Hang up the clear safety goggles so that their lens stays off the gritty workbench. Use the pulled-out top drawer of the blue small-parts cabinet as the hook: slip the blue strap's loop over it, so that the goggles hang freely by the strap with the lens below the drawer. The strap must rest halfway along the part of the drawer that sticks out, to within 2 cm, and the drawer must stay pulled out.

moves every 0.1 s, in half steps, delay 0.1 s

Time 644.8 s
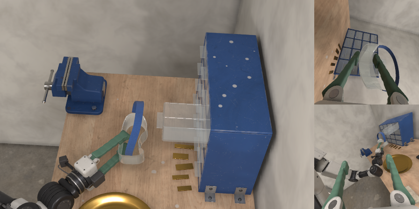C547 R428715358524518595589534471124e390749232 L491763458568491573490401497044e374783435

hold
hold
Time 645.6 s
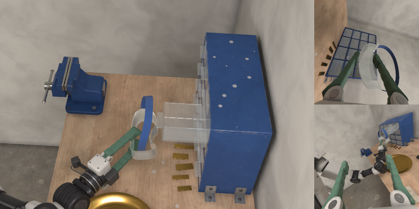C547 R428715358524518595589534471124e390749232 L499760459565489575487401497044e381780425

L584498499e561462467
L587500497e570454477
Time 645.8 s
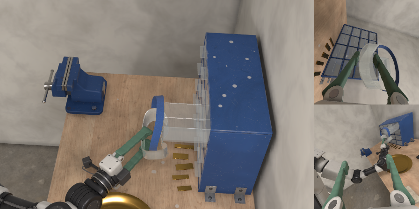C547 R428715358524518595589534471124e390749232 L510760459565488575486401497044e390774418

L575504496
L556506496
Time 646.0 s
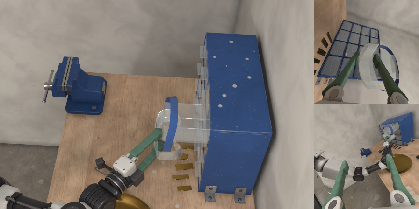C547 R428715358524518595589534471124e390749232 L517760459564488575486401496044e394772417

L536512497
L518516499
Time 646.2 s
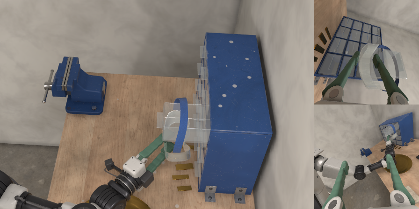C547 R428715358524518595589534471124e390749232 L522761459565488575486401497044e400767415

L508512499
hold
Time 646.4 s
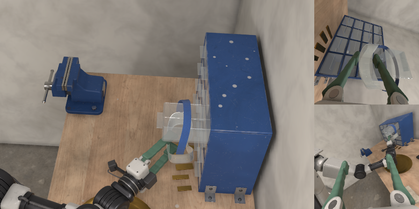C547 R428715358524518595589534471124e390749232 L524763459565488575486401497044e402765415

hold
hold
L500502502
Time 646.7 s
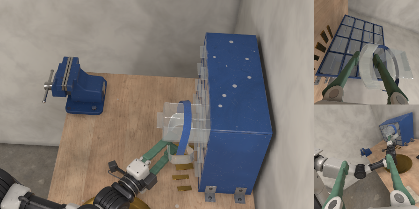C547 R428715358524518595589534471124e390749232 L524763459565488575486401497044e402765415

hold
L500504504
hold
hold
L500500500500500500500
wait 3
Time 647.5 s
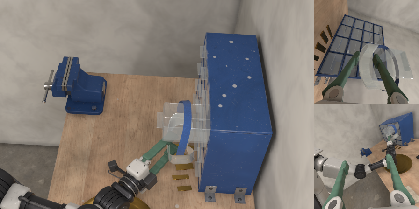C547 R428715358524518595589534471124e390749232 L524763459565488575486401497044e402765415

hold
L500500502500500500524
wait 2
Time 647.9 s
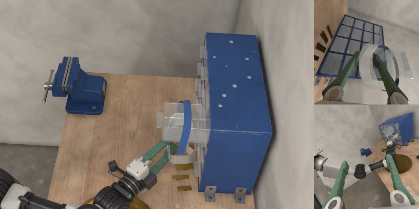C547 R428715358524518595589534471124e390749232 L524763459565488575486401497044e402765415

hold
hold
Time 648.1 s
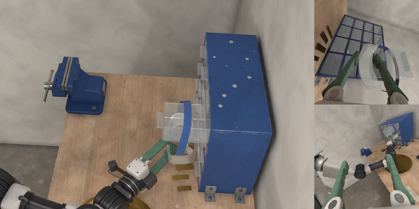C547 R428715358524518595589534471124e390749232 L524763459565488575486401496061e402765415

L502500498
L492502495
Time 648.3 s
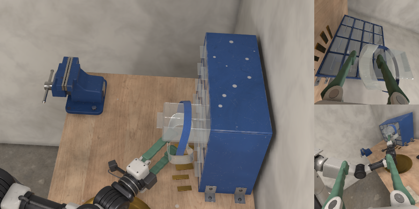C547 R428715358524518595589534471124e390749232 L524763459565488575486401497068e402765415

L473508488
L452512478498500500500
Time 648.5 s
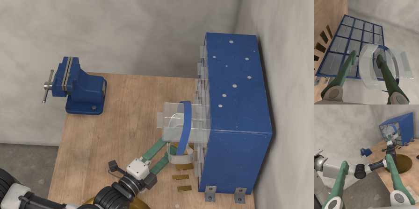C547 R428715358524518595589534471124e390749232 L523763459565488575486401497068e402766415

L432512469498502498500
L421516464498502496500
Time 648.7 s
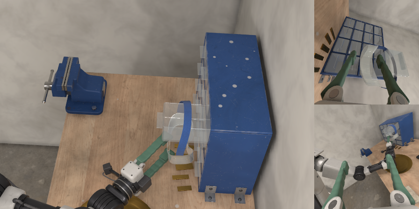C547 R428715358524518595589534471124e390749232 L519764456565489575486401497068e397769414

L419520459497504492500
L427518462495504492500
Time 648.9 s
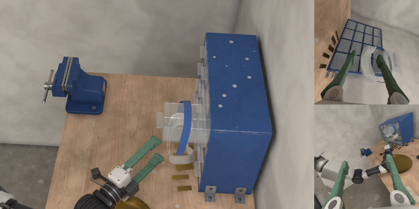C547 R428715358524518595589534471124e390749232 L510766452566489574485401499068e389774414

L440518471496502494500
L461512481
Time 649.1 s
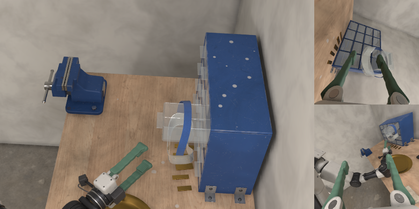C547 R428715358524518595589534471124e390749232 L502768448567489573482402502068e380778413

L483506491500500498500
hold
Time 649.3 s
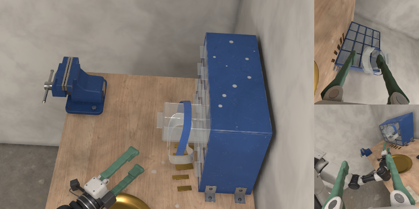C547 R428715358524518595589534471124e390749232 L497770446568488573481402502068e375780412

hold
hold
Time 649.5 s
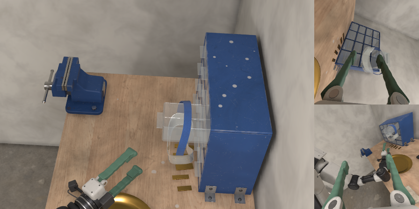C547 R428715358524518595589534471124e390749232 L496770446568488573481402502068e375780412

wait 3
L500498498
hold
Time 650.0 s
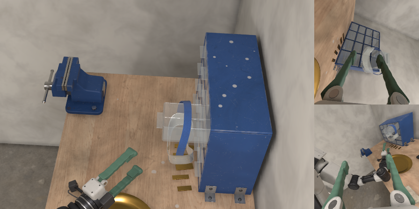C547 R428715358524518595589534471124e390749232 L496770446567488573480402502068e376780412

hold
hold
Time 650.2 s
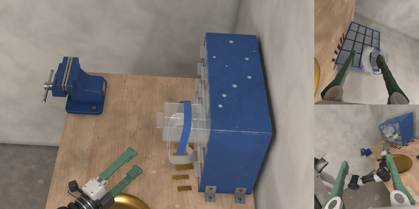C547 R428715358524518595589534471124e390749232 L496770445567488573480402502068e376780412

hold
hold
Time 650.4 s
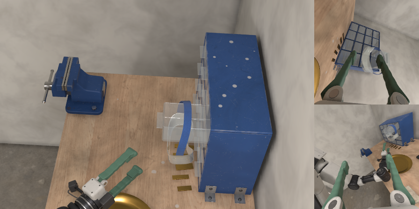C547 R428715358524518595589534471124e390749232 L496769445567488573480402502068e376780412

hold
hold
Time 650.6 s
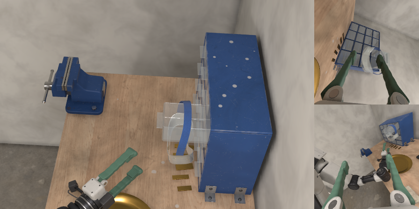C547 R428715358524518595589534471124e390749232 L496770445567488573480402502068e376780412

hold
hold
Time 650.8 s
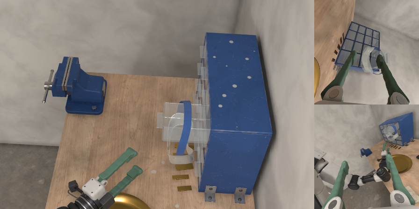C547 R428715358524518595589534471124e390749232 L496769445567488573480402502068e376780412

done
